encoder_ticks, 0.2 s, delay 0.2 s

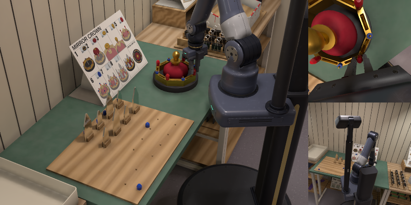R joints 57 35 124 0 22 1, 211 -233 83, 0 0 -100, -84 -54 0, 22. Torso joints 578. Base. Camera 455 1448 1119, -3 -81 -59, -100 4 -1
2695,2442,3457,2044,2294,2060,22,578,0,0,2048

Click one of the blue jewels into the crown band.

2694,2424,3458,2046,2311,2060,30,578,0,0,2048
